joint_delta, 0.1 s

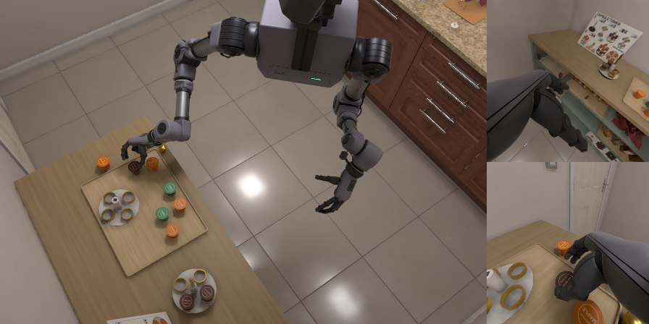R joints -32 37 104 -20 -72 152, 296 -582 89, 53 -22 -82, -38 -92 0, 57, tips 15 11 124, 24 82 125, 5 83 125, -11 40 66, -27 38 60. L joints -17 -3 140 25 -86 37, 356 142 208, -2 -72 -69, -95 -20 23, 96, tips 15 12 123, 26 -105 124, 5 -106 125, -16 -106 122, -40 -102 103. Torso joints 713. Base. Camera 1081 -23 1614, -49 -7 -87, -18 98 2

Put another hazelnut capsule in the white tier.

R524462445469540494499t500501500i500499500m500499500r500500500l500500499 L499500500501501500500 B500500500
